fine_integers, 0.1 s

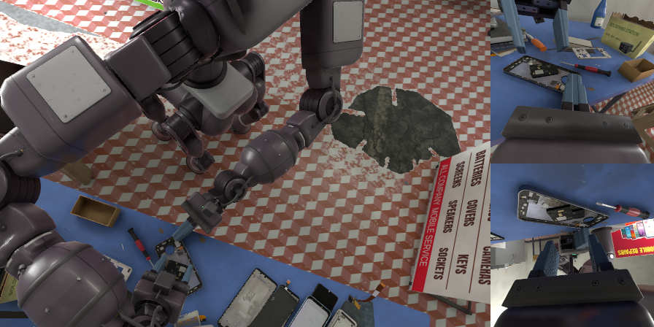R 499 -526 62, -27 60 -75, -91 -41 -1, 51. L 447 -469 26, -4 -100 -9, -100 4 0, 0. Camera 540 -448 726, -14 31 -94, 73 68 11
49930,-52573,6214,-22084,14227,8242,5102,44704,-46933,2554,12464,-12958,11388,0

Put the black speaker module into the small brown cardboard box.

49823,-52287,5710,-22081,14231,8253,5802,44705,-46928,2408,12479,-12959,11372,33
